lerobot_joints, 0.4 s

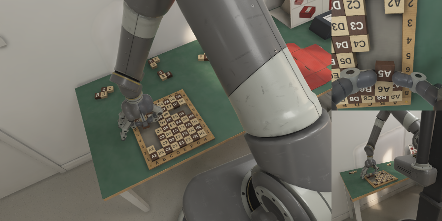R joints -11 45 17 114 -34 28 -49, 498 213 56, 0 3 -100, 1 100 3, 21, tips 0 -26 158, 30 95 176, 0 18 161, -30 95 177. Torso joints 818. Base. Camera 43 188 775, 55 -9 -83, -33 -94 -12
{"j1.pos": -10.7, "j2.pos": 44.7, "j3.pos": 17.0, "j4.pos": 113.8, "j5.pos": -33.6, "j6.pos": 28.2, "j7.pos": -49.5, "grip.pos": 14, "thumb_x.pos": 0.0, "thumb_y.pos": -26.4, "thumb_z.pos": 158.3, "index_x.pos": 30.3, "index_y.pos": 95.2, "index_z.pos": 175.7, "middle_x.pos": 0.0, "middle_y.pos": 18.1, "middle_z.pos": 160.7, "ring_x.pos": -30.3, "ring_y.pos": 94.6, "ring_z.pos": 176.6, "t1.pos": 817.8, "forward.pos": 0.0, "left.pos": 0.0, "turn_left.pos": 0.0}

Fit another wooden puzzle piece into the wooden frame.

{"j1.pos": -12.9, "j2.pos": 45.4, "j3.pos": 17.3, "j4.pos": 114.3, "j5.pos": -35.3, "j6.pos": 27.4, "j7.pos": -50.3, "grip.pos": 4, "thumb_x.pos": 0.0, "thumb_y.pos": -19.0, "thumb_z.pos": 154.7, "index_x.pos": 30.3, "index_y.pos": 95.0, "index_z.pos": 175.8, "middle_x.pos": 0.0, "middle_y.pos": 6.6, "middle_z.pos": 155.1, "ring_x.pos": -30.3, "ring_y.pos": 94.5, "ring_z.pos": 176.7, "t1.pos": 817.9, "forward.pos": 0.0, "left.pos": 0.0, "turn_left.pos": 0.0}
